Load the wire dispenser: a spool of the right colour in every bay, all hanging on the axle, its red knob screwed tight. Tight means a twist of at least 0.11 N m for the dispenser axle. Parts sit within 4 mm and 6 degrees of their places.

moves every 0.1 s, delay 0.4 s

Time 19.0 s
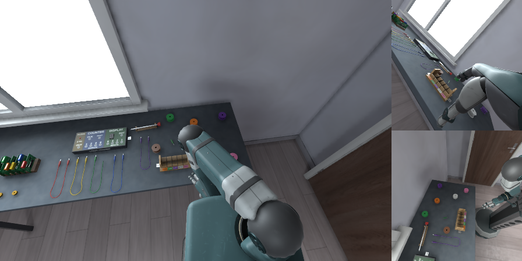C557 R501730316471588537452453574096t515488623i521606624m504606625e497634328 E502556

hold
B500500497
B501500489
B502500477
B502500465
R501500501 B503500454
B503500445
B504500436
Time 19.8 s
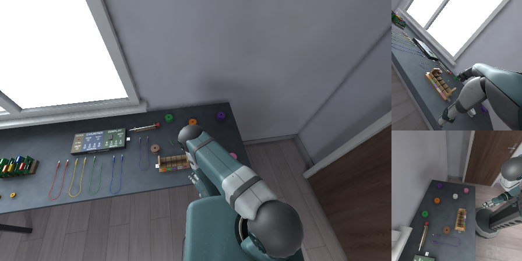C557 R501730316471588537452453574096t515488623i521606624m504606625e497634329 E502556

B505500429
B505500423
B505500419
R501500500 B505500417
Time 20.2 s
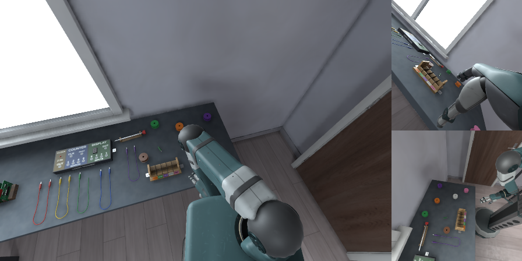C557 R501730316471588537453453574096t515488623i521606624m504606625e497634328 E502556

B506500416
B506500417
B506500420
B505500425
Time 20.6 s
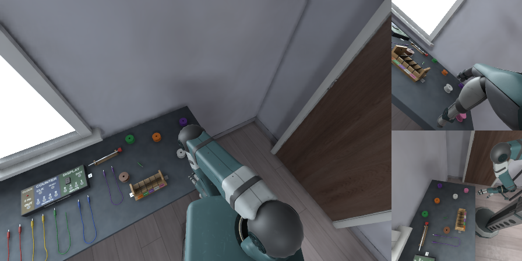C557 R501730316471588537453453574096t515488623i521606624m504606625e497634329 E502556

R500500500500500500500 B504500431
B504500438
B504500447
B503500457
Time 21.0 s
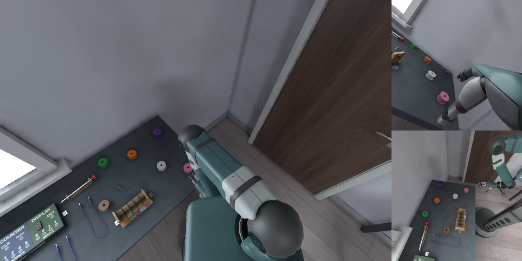C557 R501730316471588537453453574096t515488623i521606624m504606625e497634328 E502556

B502500469
R500499499 B501500480
hold
R499500499
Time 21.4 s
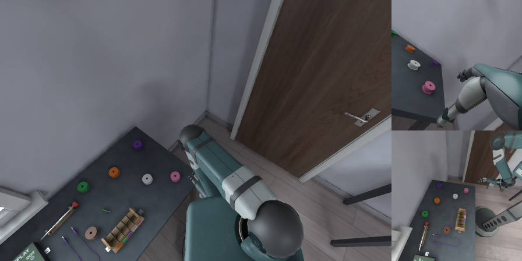C557 R501730316471588537453453574096t515488623i521606624m504606625e497634328 E502556

hold
hold
hold
R500500500500500500500 E502500
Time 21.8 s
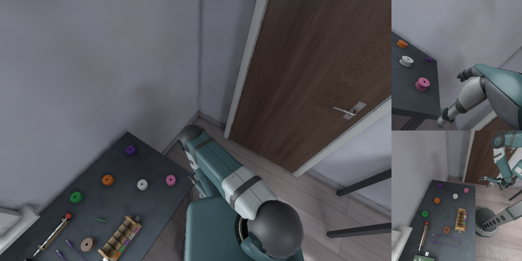C557 R501730316471588537452453574096t515488623i521606624m504606625e497634328 E502556

E516501
E542504
E576507
E609511
E635513
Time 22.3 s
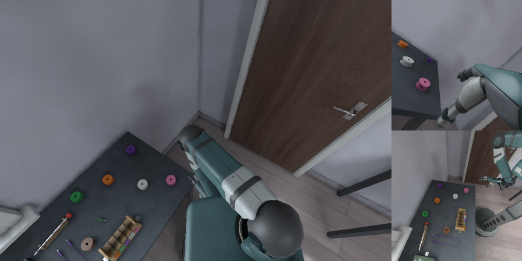C557 R501730316471588537452453574096t515488623i521606624m504606625e497634328 E502556

E651515
E655515
E647514
E627512
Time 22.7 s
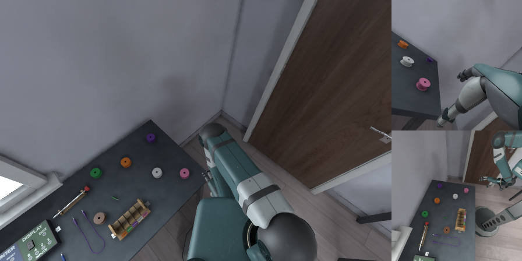C558 R527729312484588544478453585096t515488623i521606624m504606625e527633325 E520558

E597509
E561506
hold
hold
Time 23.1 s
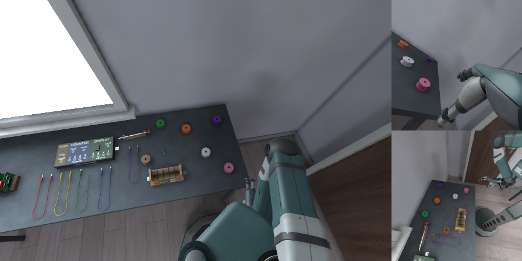C561 R566728287510588546526453584096t515488623i521606624m504606625e573632298 E552561

hold
hold
hold
hold
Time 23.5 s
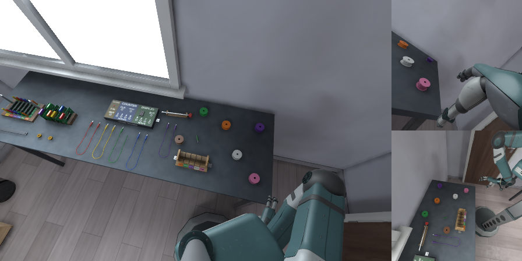C563 R581728263525588540553453571096t515488623i521606624m504606625e591632270 E571563

R501493508499497498500t500504501i500496501m500495500
R503485518497494496500t500512501i500488501m500488500
R506477533495490492500t500511501i500486501m500488500
R507473546493486489500t500513500i500489500m500488500
R508469555493484487500t500504500i500499500m500499500
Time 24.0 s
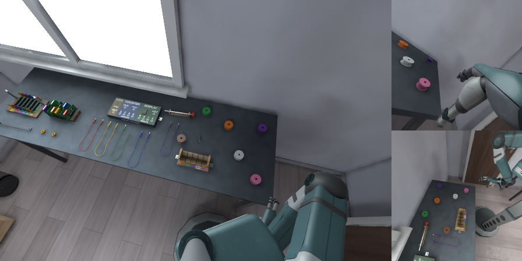C563 R581727263525588540552453571096t515489623i521605625m504605625e591630270 E572563

R508468559493484486500t500517500i500491500m500494499
R508468560493485485500t500506500i500497500m500498500
R508468560493485485500t501518499i500489500m500493500
R508469561493486484500t500494500i500502500m500499501
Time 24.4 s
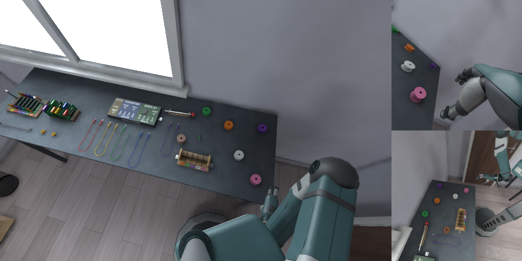C563 R584717280531587537532453583073t515503624i521591626m504592625e585608276 E572563

R508470561493487484500
R508470561494487484500m500501500
R508470561494488484500
R508471561495488484500
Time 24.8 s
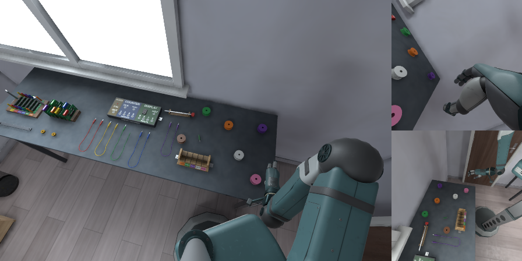C563 R588704305542583536503458591054t516516624i521583626m504587625e575584275 E572563

R508471561495489484500
R508472561495489484500
R508472561495489484500
R508473560495490484500
